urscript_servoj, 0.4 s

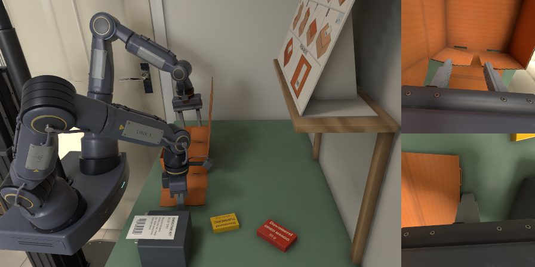R joints -2 37 21 103 -40 59 33, 441 -110 13, -1 -4 -100, 23 -97 4, 0. L joints -15 11 -23 110 -20 54 -80, 404 291 85, 8 2 -100, -99 -11 -8, 55. Torso joints 402. Base. Camera 647 -762 603, -17 87 -46, 99 16 -7
servoj([-0.0379, 0.6508, 0.3666, 1.7925, -0.6967, 1.0226, 0.5806]) # right
rq_move(255) # right
servoj([-0.2701, 0.1909, -0.4042, 1.9284, -0.3478, 0.9364, -1.4006]) # left
rq_move(128) # left
set_torso([0.402])
set_base([0.000, 0.000, 0.0000])

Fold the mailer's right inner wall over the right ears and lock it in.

servoj([-0.0686, 0.5756, 0.3453, 1.9165, -0.7917, 0.8462, 0.6781]) # right
servoj([-0.2696, 0.1633, -0.4158, 2.0149, -0.3863, 0.8003, -1.3581]) # left
rq_move(176) # left
set_torso([0.401])
set_base([0.000, 0.000, 0.0001])
